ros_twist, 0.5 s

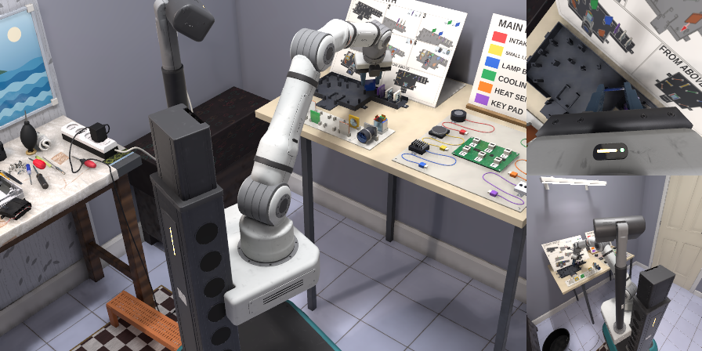R 671 309 853, 22 37 -90, 86 -50 0, 35. Base. Camera -693 -1308 1968, 41 71 -57, 84 -54 -7

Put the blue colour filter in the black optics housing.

twist: {linear: {x: -0.001, y: 0.000, z: -0.024}, angular: {x: 0.00, y: 0.01, z: 0.00}}
gripper: {position: 0.029}
cmd_vel: {linear: {x: 0.000, y: 0.000}, angular: {z: 0.000}}
